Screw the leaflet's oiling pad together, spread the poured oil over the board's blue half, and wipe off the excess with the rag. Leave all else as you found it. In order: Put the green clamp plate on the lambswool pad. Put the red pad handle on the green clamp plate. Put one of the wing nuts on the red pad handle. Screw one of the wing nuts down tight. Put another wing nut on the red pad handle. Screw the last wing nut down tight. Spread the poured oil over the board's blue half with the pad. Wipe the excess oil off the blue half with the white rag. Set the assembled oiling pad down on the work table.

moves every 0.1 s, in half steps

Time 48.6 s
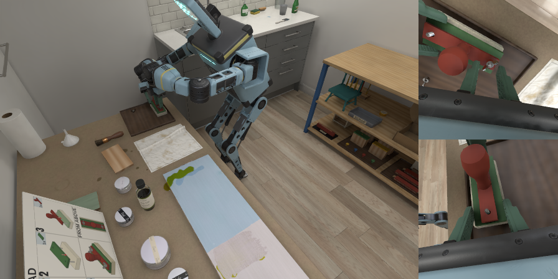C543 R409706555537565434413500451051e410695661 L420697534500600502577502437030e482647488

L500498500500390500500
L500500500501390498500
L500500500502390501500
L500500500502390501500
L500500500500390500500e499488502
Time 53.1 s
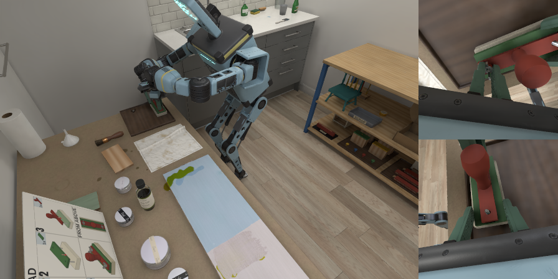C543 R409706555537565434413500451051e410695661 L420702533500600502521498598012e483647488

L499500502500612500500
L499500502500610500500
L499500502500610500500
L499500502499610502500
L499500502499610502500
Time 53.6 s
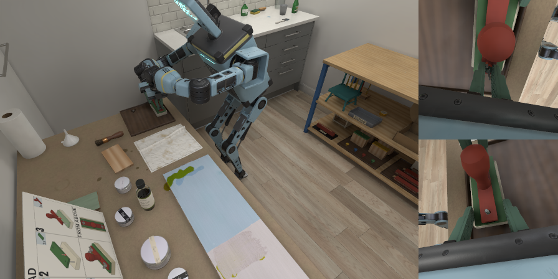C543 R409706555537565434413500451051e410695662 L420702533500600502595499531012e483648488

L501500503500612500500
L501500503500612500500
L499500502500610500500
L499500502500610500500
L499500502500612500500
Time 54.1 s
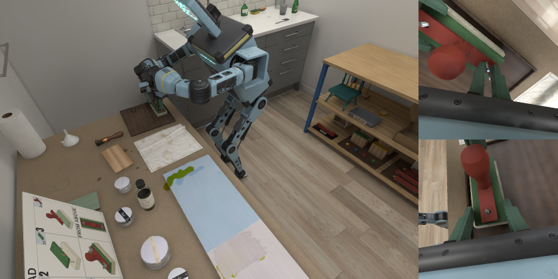C543 R409706555537565434413500451051e410695661 L420702534500600502575501433012e483649488

L500500500500612500500e500494500
L500500500500610500500
L500500500499610502500
L500500500499610502500
L500500500500602500518
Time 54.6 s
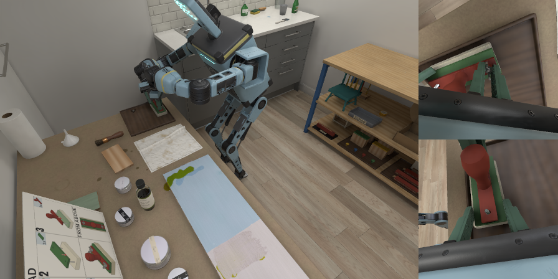C543 R409706555537565434413500451051e410695661 L420702534500600502479502402012e483649488

L500500500500564500500
hold
hold
L500496500
L500482500
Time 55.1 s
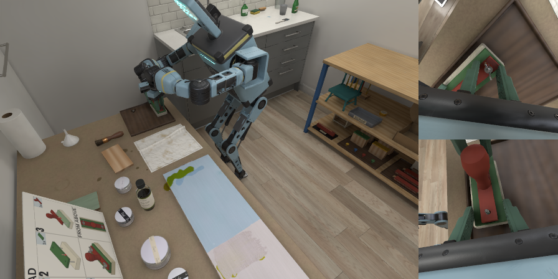C543 R409706555537565434413500451051e410695661 L420702534500600502453502412030e483650488

L500470500500492500500
L500478500500454500500
L500492500500412500500
L500500500500394500500
L500500500500390500500e499490502
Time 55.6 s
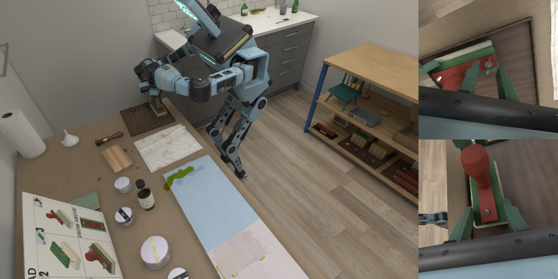C543 R409706555537565434413500451051e410695661 L420698534500600502505502400030e483647488

L500500500500388500500
L500500500500390500500
L501502498502390501500
L501500498502390501500
L500500500500390500500e499490502
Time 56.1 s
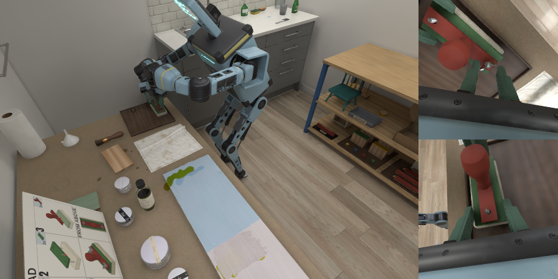C543 R409706555537565434413500451051e410695661 L420698533500600502589501455030e483646488

L500500500500390500500
L500500500500390500500
L500500500502388501500
L500500500502388501500
L500500500500390500500
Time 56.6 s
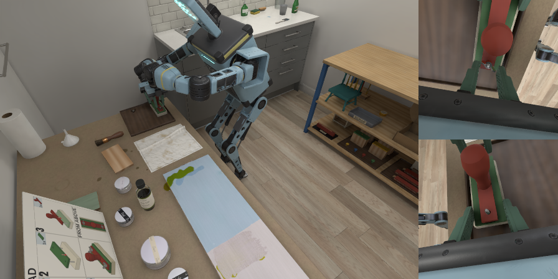C543 R409706555537565434413500451051e410695661 L420698534500600502584499555030e483645488

L500500500500390500500e499488502
L500500500500390500500
L501500498500390500500
L500500500500390500500
L500500500500388500500
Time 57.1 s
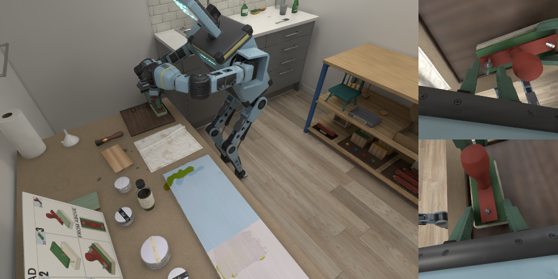C543 R409706555537565434413500451051e410695661 L420698533500600502505498600030e483643488

L500500500500390500500e502486501
L500500500500390500500
L500500500500390500500
L500500500500388500500
L500500500500388500500
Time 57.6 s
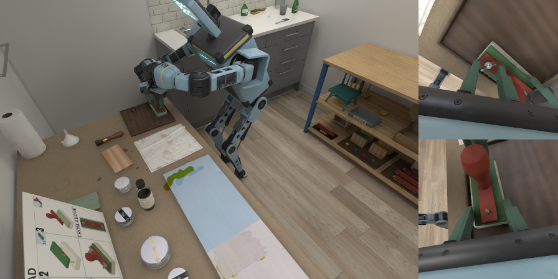C543 R409706555537565434413500451051e410695661 L420698534501600502411500545030e483640489

L500500500500390500500
L500500500500390500500
L500500500500390500500e501484503
L500500500500398500500
L500500500500436500500
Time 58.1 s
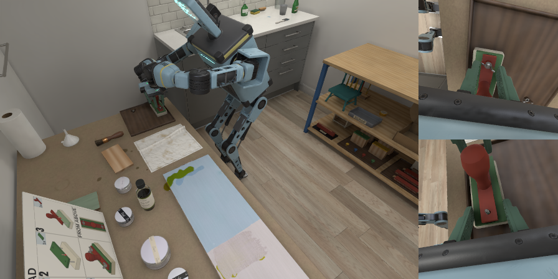C543 R409706555537565433413500451051e410695661 L420698534500600502415501448030e483637489

L500500500500476500500
hold
hold
L500518500
L499534502500500500470
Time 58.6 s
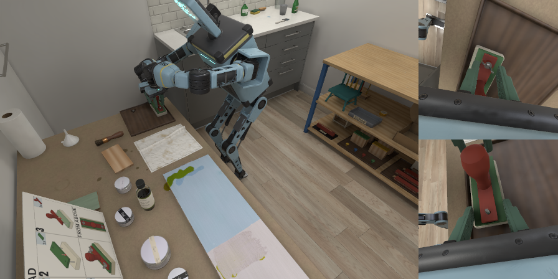C543 R409706555537565434413500451051e410695661 L420698534500600502421501439030e483638489

L499526502
L500510500
hold
L500504500500508500500
L500504500500544500500
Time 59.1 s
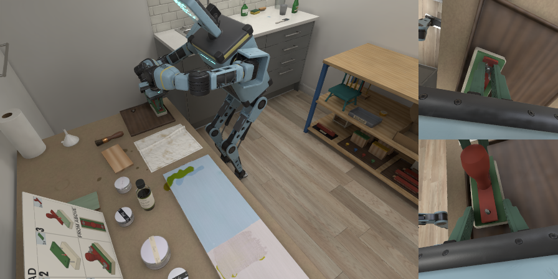C543 R409706555537565434413500451051e410695661 L420702534500600502420502441012e483639489

L500504500500582500500
L500504500500600500500
L500504500500604500500
L500504500500606500500
L500502500500604500500
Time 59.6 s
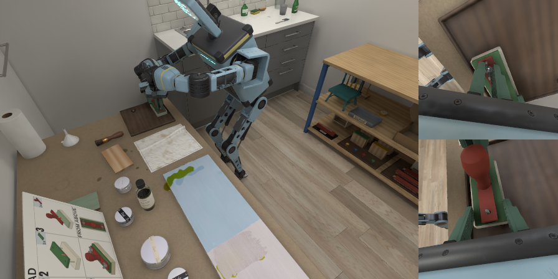C543 R409706555537565434413500451051e410695661 L420702534500600502403500524012e483642489

L500502500500604500500
L500502500500604500500
L499502502500606500500
L499502502500606500500
L499502502500604500500
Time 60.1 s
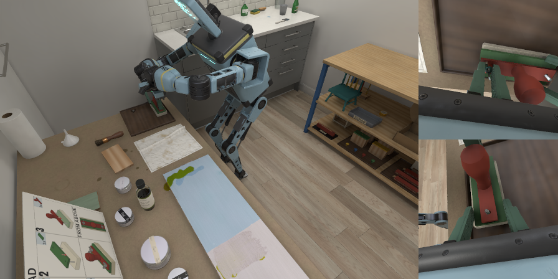C543 R409706555537565434413500451051e410695662 L420702534500600502466498594012e483644488

L499502502500604500500e500500500
L499502502500604500500
L499502502500604500500
L499502502500604500500
L499502502500604500500
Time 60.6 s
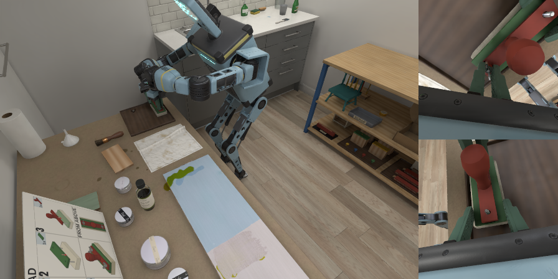C543 R409706555537565434413500451051e410695662 L420702534500600502558498581012e483645488

L499502502500606500500
L499502502500604500500
L499502502500604500500
L499502502500604500500
L499502502500604500500
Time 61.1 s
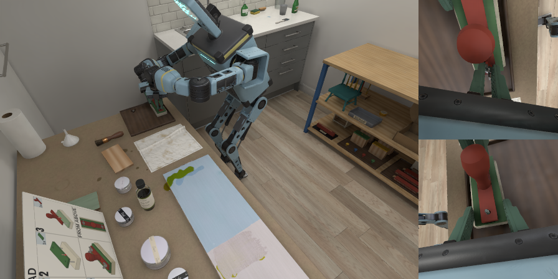C543 R409706555537565434413500451051e410695662 L420702533500600502600500497012e483647488

L499502502500606500500
L499502502500606500500
L499502502500604500500e500498500
L501502503500604500500
L501500503500604500500
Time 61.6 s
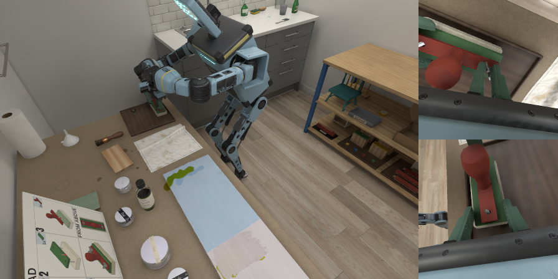C543 R409706555537565434413500451051e410695662 L420702534500600502553502415012e483647488

L499500502500604500500
L499500502500604500500
L499500502500604500500
R500500500500500500513 L499500502500598500518
L499500502500560500500
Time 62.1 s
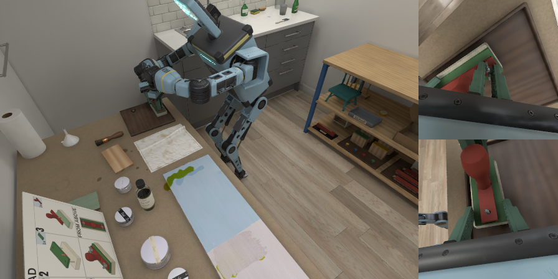C543 R409706555537565434413500451051e410695661 L420702534500600503469503405012e483649488

L500500500500522500500
hold
hold
hold
L500498500
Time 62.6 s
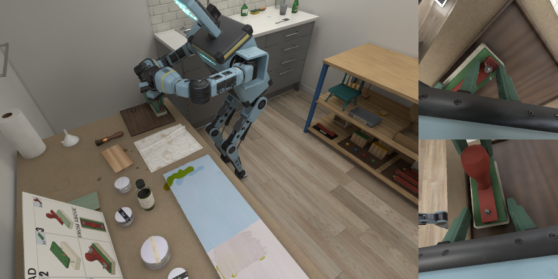C543 R409706555537565434413500451064e410695661 L420702534500600503453503412030e483649488

L500484500
L500470500500492500500
L500476500500452500500
L500492500500412500500e499486502
L501500498500394500500
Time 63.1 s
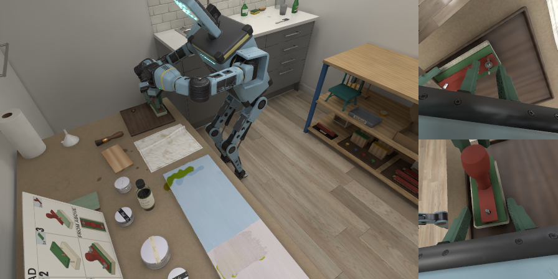C543 R409706555537565434413500451064e410695661 L420698534500600503475503403030e483646488

L500500500500390500500
L500500500500390500500
L500500500500388500500
L500500500500390500500e499492502
L500500500502390501500
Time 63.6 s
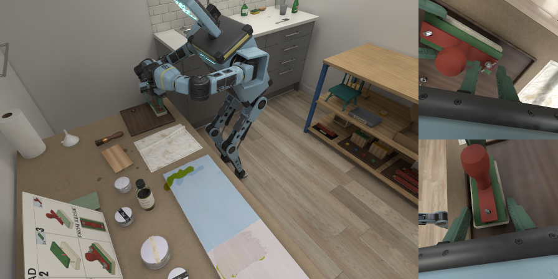C543 R409706555537565434413500451064e410695661 L420698534500600502571501430030e483644488

L500500500502390501500
L501500498501390498500e499492502
L500500500500390500500
L500500500500388500500
L500500500502390501500
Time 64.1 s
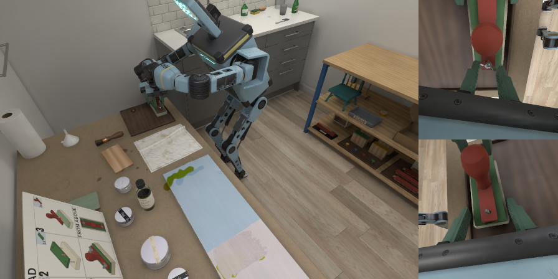C543 R409706555537565434413500451064e410695662 L420698534500600502593499536030e483643489

L500500500502390501500e503488499
L500500500500390500500
L500500500500390500500
L500502500500390500500
L501500498500388500500
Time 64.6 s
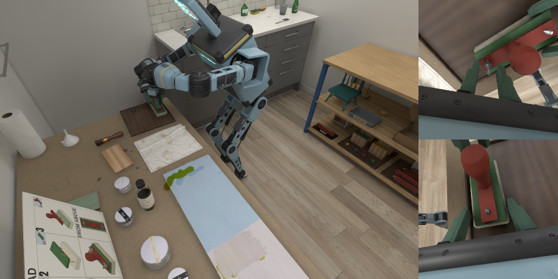C543 R409706555537565434413500451064e410695662 L420698534500600502516498599030e483641489

L500500500500388500500e502488501
L500500500500390500500
L500500500500390500500
L500500500502390501500
L500500500500390500500e501484503
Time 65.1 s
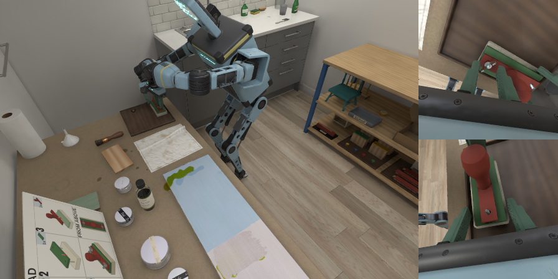C543 R409706555537565434413500451064e410695661 L420698534500600502422498563030e483638489

L500500500501390498500
L500500500500390500500
L503502499500390500500
L500500500500390500500
L500498500500396500500
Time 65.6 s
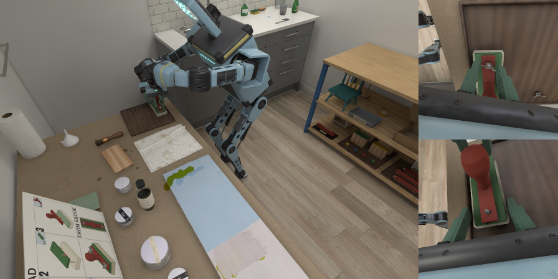C543 R409706555537565434413500451064e410695661 L420698534500600502407501464030e483635490

L500500500500436500500
L500500500500478500500
hold
hold
R500500500500500500460 L499516502e499500502
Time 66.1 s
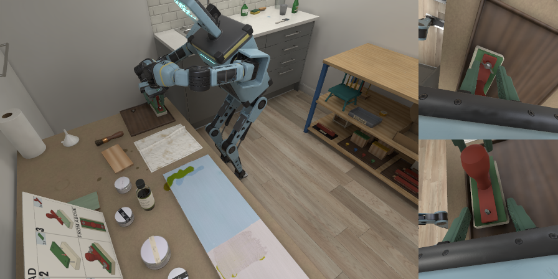C543 R409706555537565434413500451064e410695661 L420698534500600502421501439030e483634490

R500500500500500500460 L499532502502500501470
R500500500500500500460 L499524502
R500500500500500500490 L500508500
R500500500500500500490
R500500500500500500490 L502502501500508500500
